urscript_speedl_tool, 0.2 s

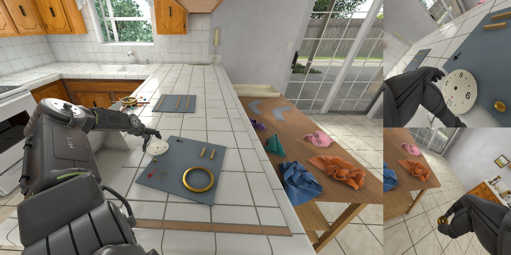R 646 463 223, 0 100 0, 91 0 40, 8, tips 14 25 104, 12 55 106, 5 38 53, -9 36 47, -18 35 42. L -202 519 646, 0 100 1, -51 1 -86, 81, tips 13 19 99, 17 -98 99, 3 -98 100, -11 -99 97, -23 -94 81. Base. Head 48 33. Camera 570, 0 54 84, 100 0 0

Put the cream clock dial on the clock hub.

speedl(in_tool([0.000, 0.000, 0.000, 0.00, 0.00, 0.00]), a=5) # right
rq_move(255) # right
set_thumb([0.000, 0.000, 0.000]) # right
set_index([0.000, 0.000, 0.000]) # right
set_middle([0.000, 0.000, 0.000]) # right
set_ring([0.000, 0.000, 0.000]) # right
set_little([0.000, 0.000, 0.000]) # right
speedl(in_tool([0.000, 0.010, -0.002, -0.01, 0.00, 0.06]), a=5) # left
rq_move(0) # left
set_thumb([0.000, 0.000, 0.000]) # left
set_index([0.000, 0.000, 0.000]) # left
set_middle([0.000, 0.000, 0.000]) # left
set_ring([0.000, 0.000, 0.000]) # left
set_little([0.000, 0.000, 0.000]) # left
set_base([0.000, 0.000, 0.00])
set_head([0.00, 0.00])
